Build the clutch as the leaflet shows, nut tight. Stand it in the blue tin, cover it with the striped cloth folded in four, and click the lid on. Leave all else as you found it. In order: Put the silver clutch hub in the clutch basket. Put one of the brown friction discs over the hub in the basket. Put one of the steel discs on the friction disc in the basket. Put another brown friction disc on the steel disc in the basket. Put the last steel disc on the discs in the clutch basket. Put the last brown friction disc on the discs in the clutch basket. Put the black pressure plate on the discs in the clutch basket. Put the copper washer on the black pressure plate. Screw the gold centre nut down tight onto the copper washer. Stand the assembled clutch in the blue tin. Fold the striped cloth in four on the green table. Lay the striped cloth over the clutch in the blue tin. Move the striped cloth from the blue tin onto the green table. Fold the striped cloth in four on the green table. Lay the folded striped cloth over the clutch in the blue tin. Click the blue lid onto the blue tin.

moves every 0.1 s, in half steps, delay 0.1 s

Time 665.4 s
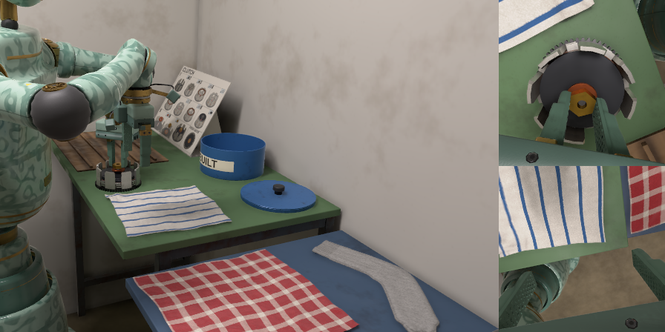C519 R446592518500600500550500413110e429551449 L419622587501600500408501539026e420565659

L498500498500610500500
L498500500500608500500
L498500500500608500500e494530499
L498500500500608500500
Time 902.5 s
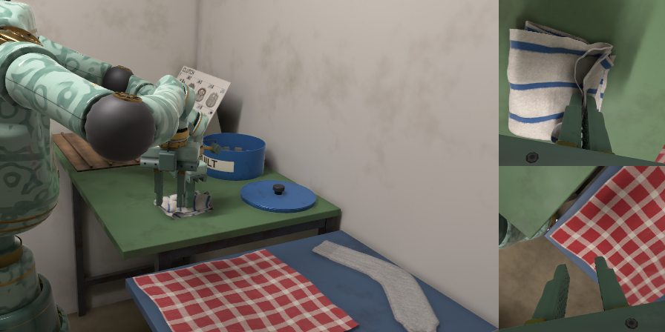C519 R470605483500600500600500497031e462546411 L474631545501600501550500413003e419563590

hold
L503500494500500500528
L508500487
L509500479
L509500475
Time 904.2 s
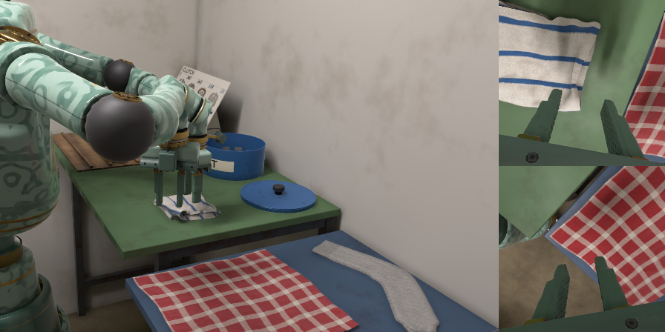C519 R470605482500600500600500497031e462546411 L477617533501600501550500413049e423556582

L470478575
L466486579
L466490577
L469492573
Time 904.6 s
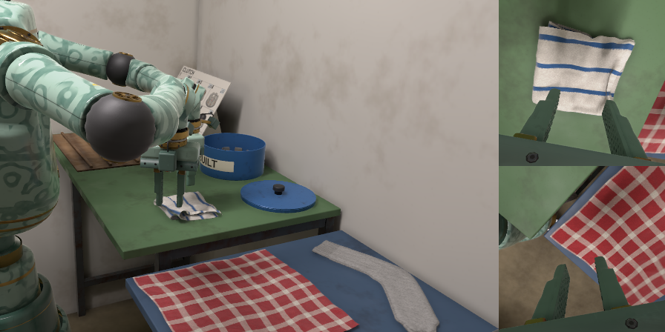C519 R470605483500600500600500497031e462546411 L470614549502600501550500413049e418554600

L477494556
L485496536
L492498515
L497500504500500502500
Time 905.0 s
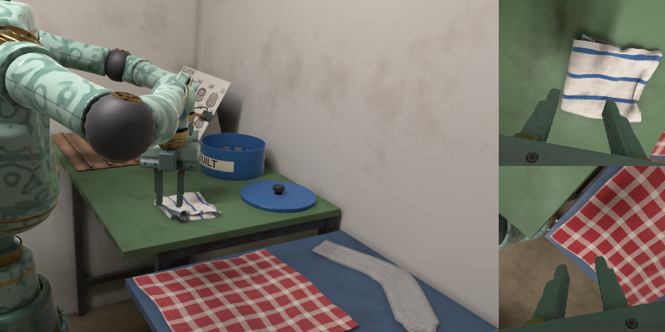C519 R470605483500600500600500496031e462546411 L467613557501600500550500413049e415553608

L498500500
hold
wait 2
B500500497
B501499489
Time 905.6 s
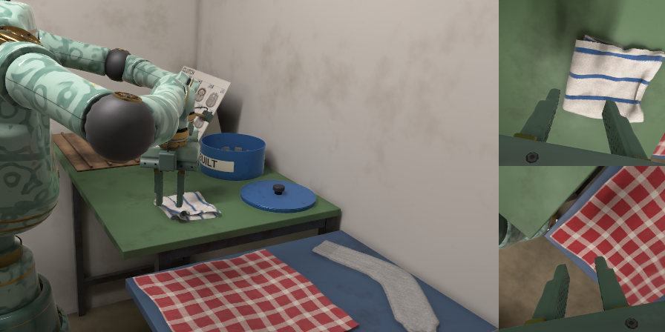C519 R470605483500600500600500496031e462546411 L467613557500600500549500413049e415553608

B502498476
B502497462
B503496450
B503495441
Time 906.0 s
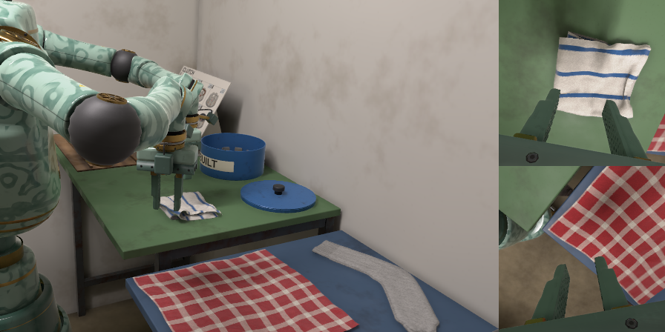C519 R469605474500600500599500488031e453546401 L471613549500600500542500409049e426553601

B504495433
B504494426
B505494422
B505494421
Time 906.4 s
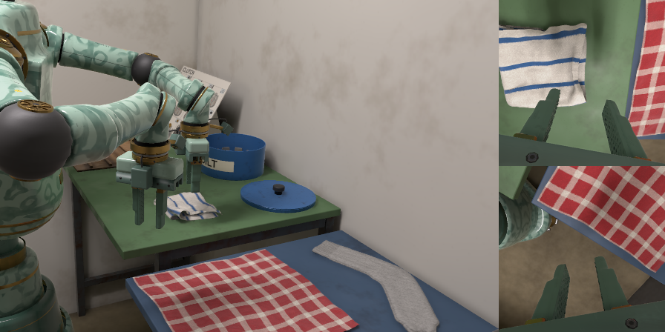C519 R462605452500600500595500469031e431546383 L479613525500600500524500403049e446553585

B505494421
B504493424
B504494429
B504495437
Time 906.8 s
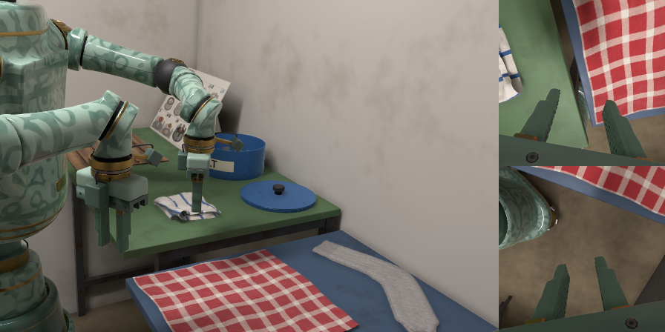C519 R449605430500600500586500449031e405546370 L483613497500600500501500400049e463553563

B503496446
B502497457
B502498470
B501498483
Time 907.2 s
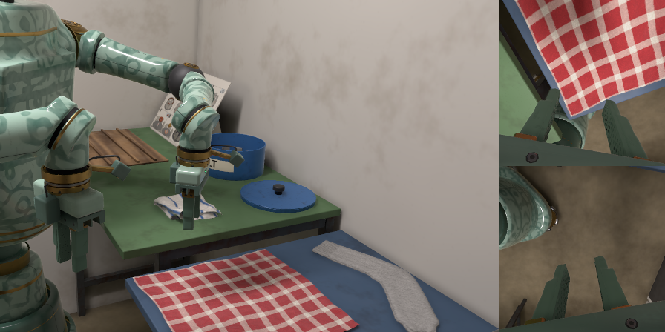C519 R438605417500600500577500437031e388546365 L481613478501600500487500401049e471553549

hold
hold
hold
hold
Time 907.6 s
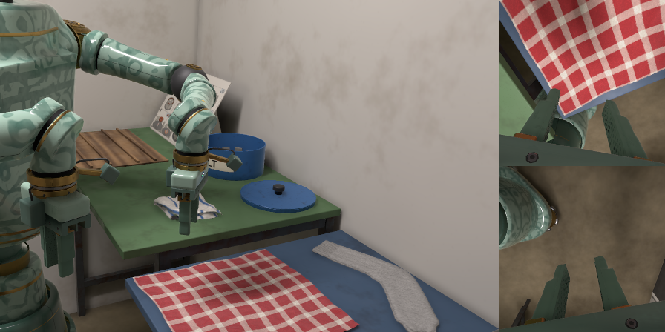C519 R437605415500600500576500435031e387546364 L481613476501600500485500401049e472553548

hold
L497500510500498500503
L494500527500494500500
L489500552500488500500
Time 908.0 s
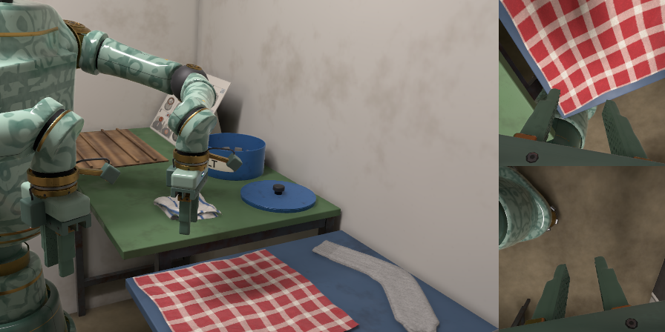C519 R437605415500600500576500435031e387546364 L481613478501600500486500401052e472553550

L487500572500484500500
L483502587500480500500
L480502593500478500500
L478502596500476502500
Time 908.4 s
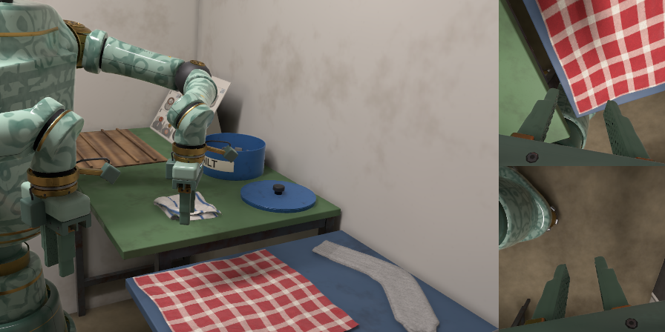C519 R437605415500600500576500435031e386546364 L478613493501600500498500400052e472552567

L481502597502476502500
L481504597502478502500
L481504597500478500500e470498591
L479502598500478500500e462500594
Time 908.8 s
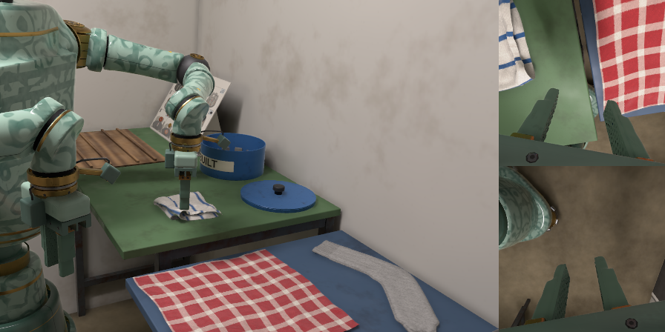C519 R437605415500600500576500435031e386546364 L474614512501600500514500401052e468550587

L479502598502478500500e456498591
L480502595502478502500
L480502595502476502500
L481504597500476502500
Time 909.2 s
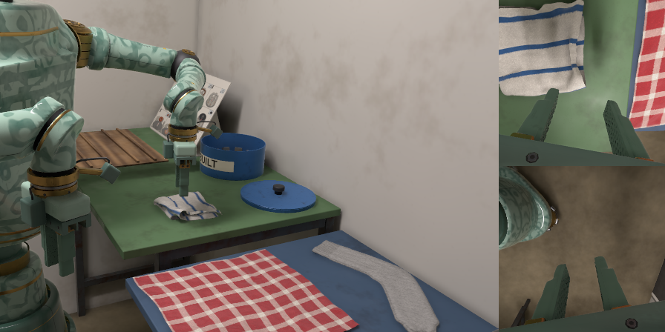C519 R437605415500600500576500435031e386546364 L471615532501600500530499405052e458549606

L480504595500478500500
L482502591502480500500
L483500581502482500500
L488500560502486500500
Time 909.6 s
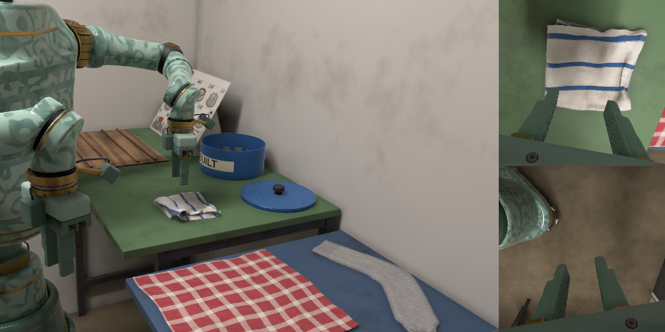C519 R437605416500600500576500435031e386546364 L467615552501600500545499411052e443546621

L493500537500490500500
L496500519
L499500506
hold
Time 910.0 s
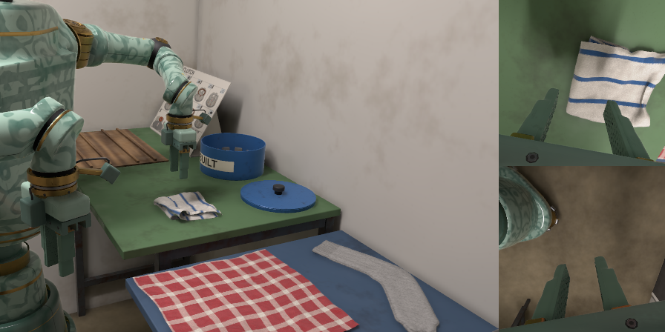C519 R437605415500600500576500435031e387546364 L466615559501600499550499413052e439545625

hold
L500510498
L498522498496500499500
L497538496491500495500
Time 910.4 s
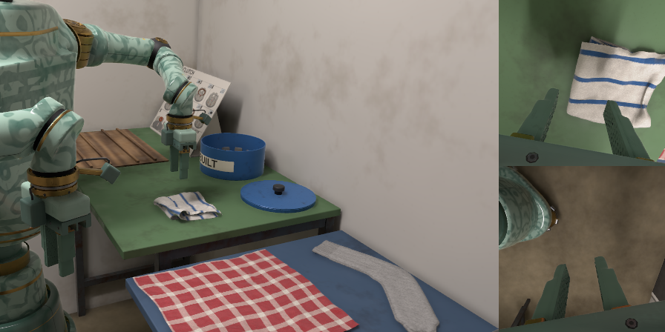C519 R437605415500600500576500435031e387546364 L466617558501600499550499413052e439546625

L497550496489500493500
L497554496491500495500
L498550498496500497500
L498546498
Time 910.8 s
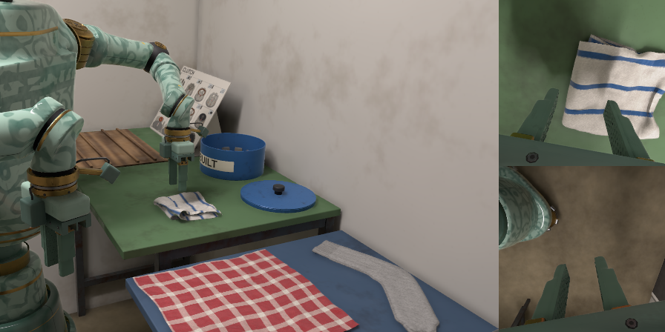C519 R437605416500600500576500435031e387546364 L465627558504600493550492414052e437550625

L498540500
L500530500
L500518498498500498488
L503508496
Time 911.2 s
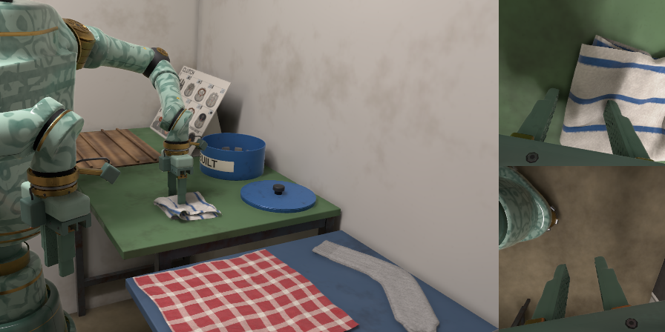C519 R437605416500600500576500435031e387546364 L465635558505600493550491414052e438553624

L505504491496500497476
L508502487494500497500
L508502487491500495490
L508502485491500495490
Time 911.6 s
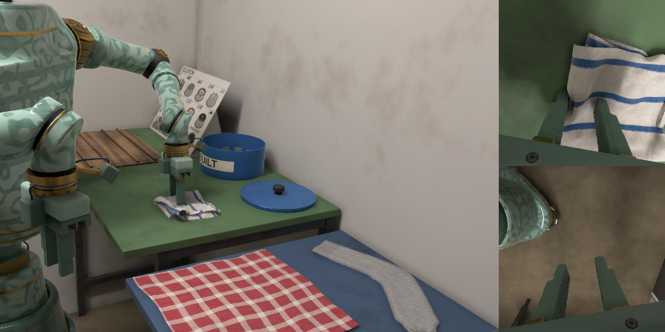C519 R437605416500600500576500435031e387546364 L466635556506599490550488414020e437553624

L506502487491500495490
L508500487494500497491
L507500489498500498495
L505500491500500500495
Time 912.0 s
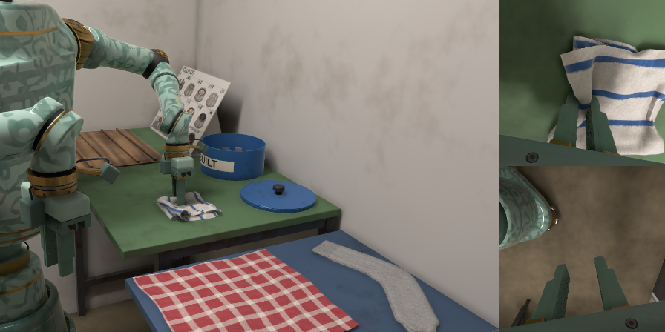C519 R437605415500600500576500435031e387546364 L468635553509598485549482415008e438554624

hold
hold
hold
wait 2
L497498504500500500507
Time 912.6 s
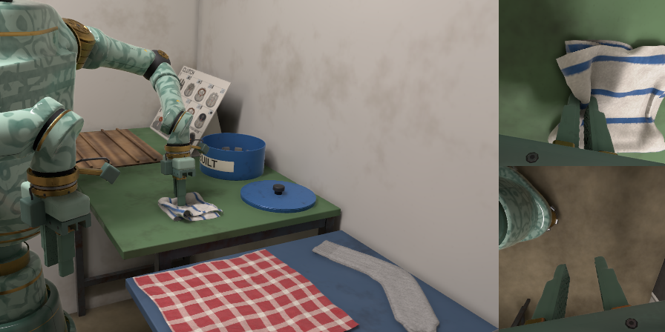C519 R437605415500600500576500435031e387546364 L468635552509598485549482415007e438554623

L495496509
hold
L498498502500500500493
L501500496500500500493
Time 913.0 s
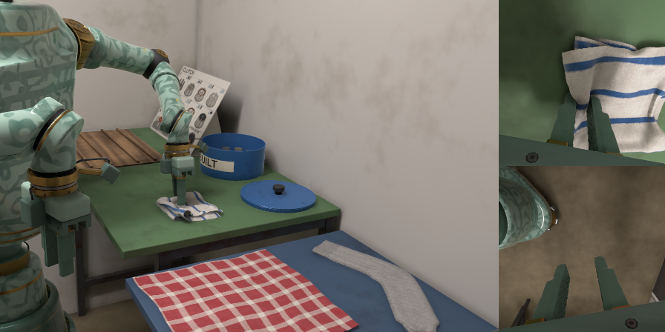C519 R437605416500600500576500435031e387546364 L468634554509598485549482415014e437553624

L503500494500500500493
L503500494
hold
hold
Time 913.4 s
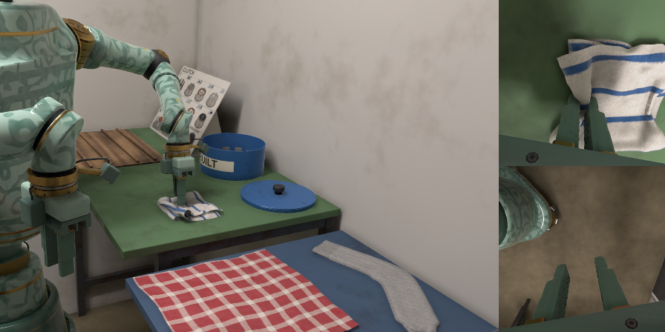C519 R437605415500600500576500435031e387546364 L468634552509598485549482415007e438554623

L500500500
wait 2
L500498500
L500496500
L500496500
hold
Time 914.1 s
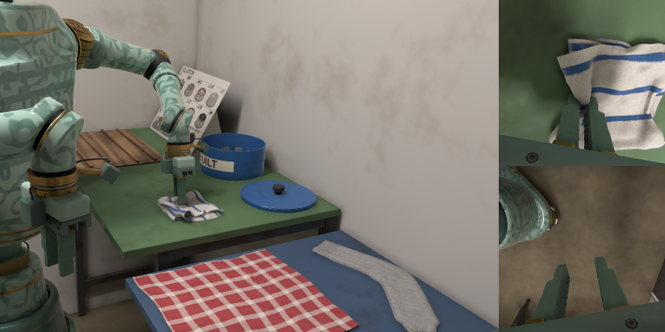C519 R437605415500600500576500435031e387546364 L468634552509598485549482415007e438554623

L500498500
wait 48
L497502504500500500509
L495504507
L497504506
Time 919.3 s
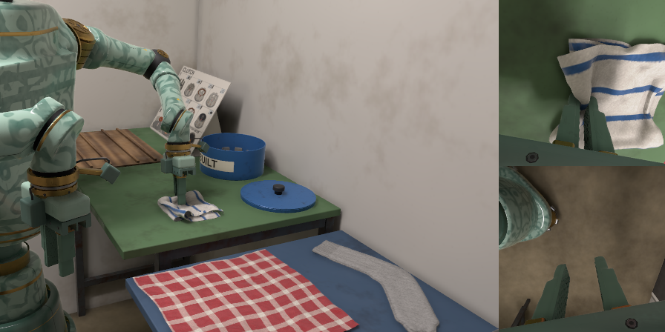C519 R437605415500600500576500435031e387546364 L468634553509598485549483415016e437553624

L498500502500500500493
L502500498
L503500494500500500497
L503500494
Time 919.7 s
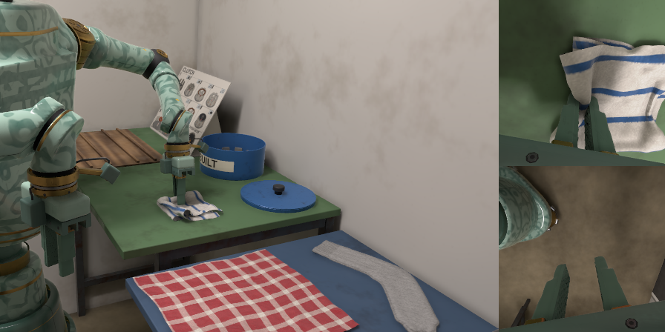C519 R437605415500600500576500435031e387546364 L468634553509598485549482415007e438554624

hold
hold
L500500500500500500497
hold
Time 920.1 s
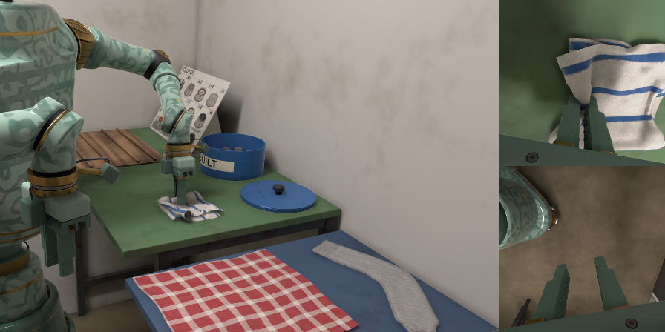C519 R437605415500600500576500435031e387546364 L468634553509598485549483415006e438554623

hold
L500488500504500501500
L500472498508500503500
L503448496513502506500
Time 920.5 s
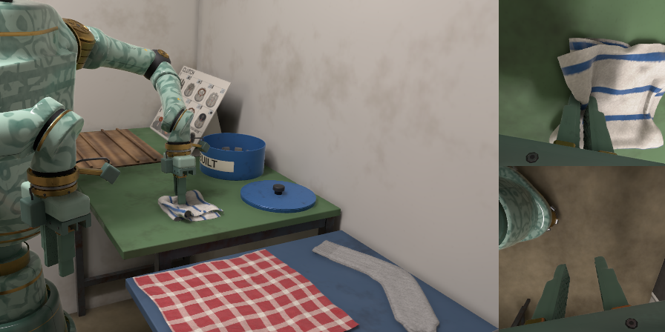C519 R437605416500600500576500435031e387546364 L468632552508599488549485414006e439553623

L506428497517502510500
L508416501517506510500
L513412504513510508500e527458488
L520410512509516505500
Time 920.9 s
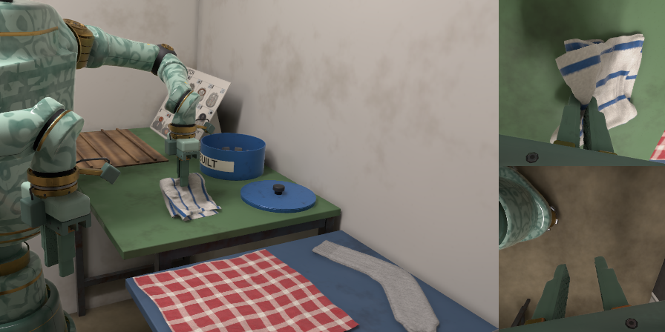C519 R437605415500600500576500435031e387546364 L470616552502600498546497411006e444547620

L523414523504522503500
L521432540500526502500
L521454554500530500500
L519476566500530500500
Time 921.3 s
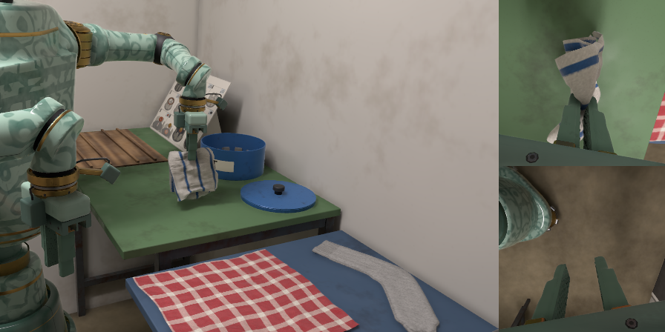C519 R437605415500600500576500435031e387546364 L475601560501600500530499405006e441540624

L517490570500530500500
L516496573500530500500
L516498573500530500500
L516498575502530500500
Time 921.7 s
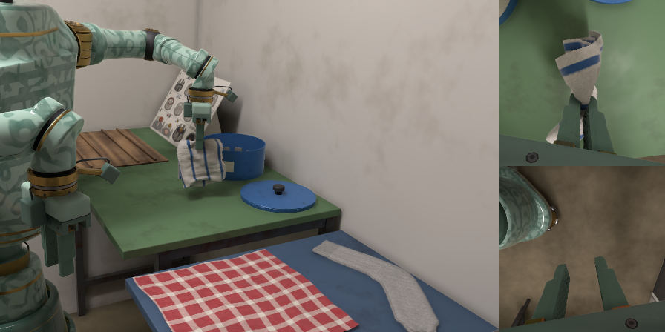C519 R437605416500600500576500435031e387546364 L478600574500600499508499400006e431539630

L518498574502530498500
L518496572500530498500
L516496573500530500500
L516496573502532500500
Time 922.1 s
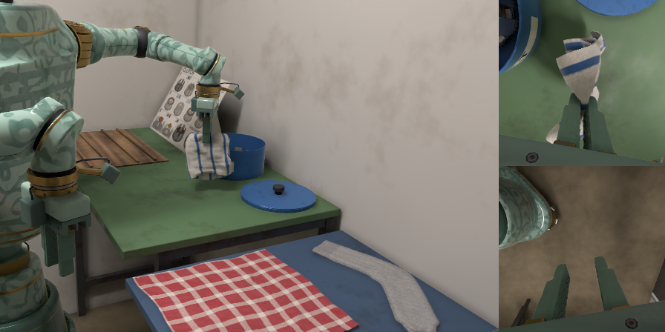C519 R437605416500600500576500435031e387546364 L482600590501600499487499401006e424538633

L516496575502532500500
L516498575502530500500
L518500576500528500500
L520506574500524500500
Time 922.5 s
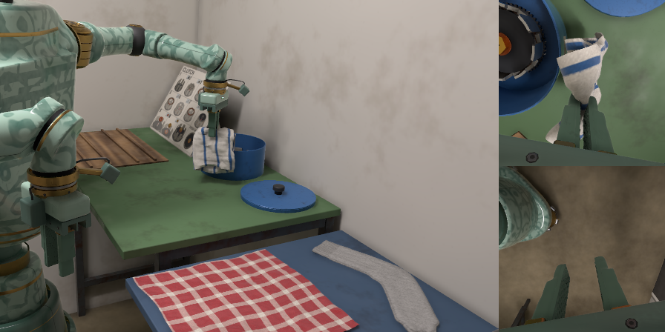C519 R437605415500600500576500435031e387546364 L486599605500600499466499406006e420537634

L523512568502518498500
L524520561502510498500
L524524557
L524526555
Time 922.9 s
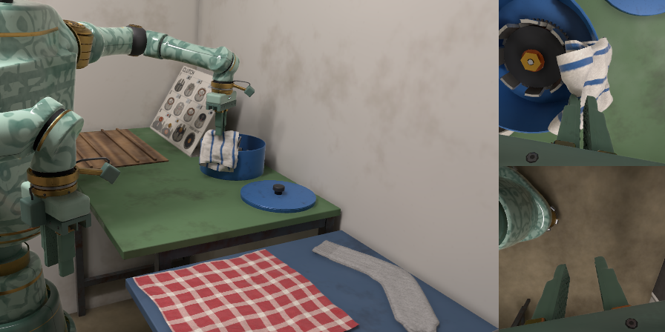C519 R437605415500600500576500435031e387546364 L491603619501600499458500409006e421538634

L523528553
L523528549
L522528545
L520528546
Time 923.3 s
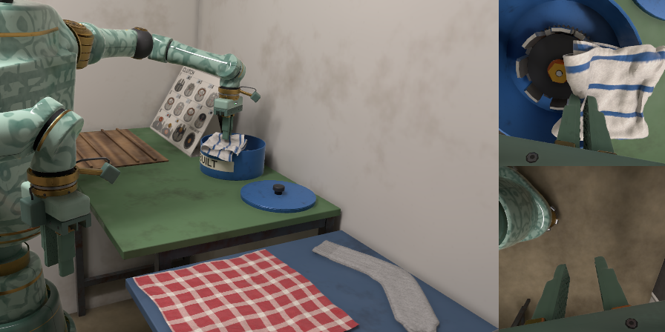C519 R437605416500600500576500435031e387546364 L496609629501600499458500409006e425540633

L518530544
L517528540
L515524536e525506489
L514518530
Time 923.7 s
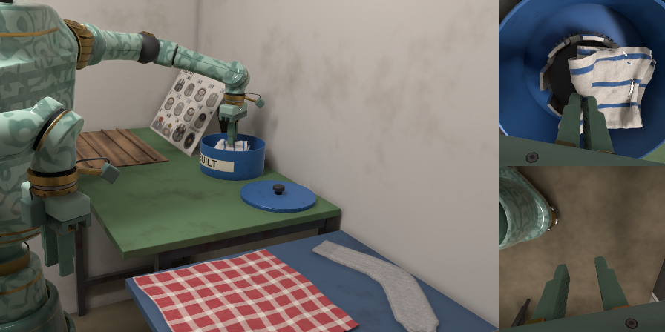C519 R437605416500600500576500435031e386546364 L500615638501600499458500409006e430542630

L511512523
L504508512
hold
L500498500
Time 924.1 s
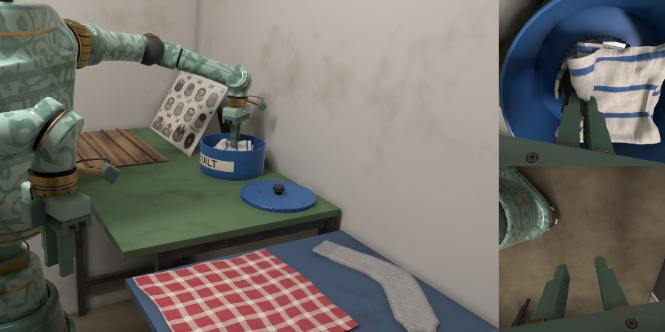C519 R437605416500600500576500435031e387546364 L502617641501600500458500409006e432543629

hold
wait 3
L501500508500502500524
L506500513
L509498519
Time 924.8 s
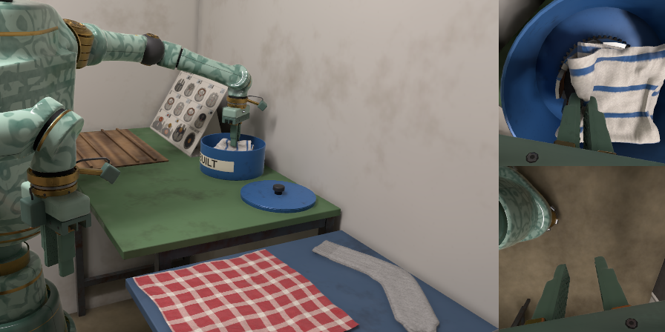C519 R437605416500600500576500435031e387546364 L502617642501600500457500410030e433543628

L509496521
L509492521
L509486519
L506474515
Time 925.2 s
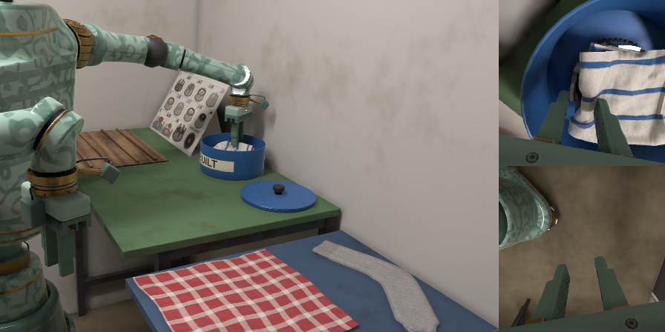C519 R437605416500600500576500435031e387546364 L504615646501600500457500410030e436544627

L503462510
L500450500
L496444488
L490450469
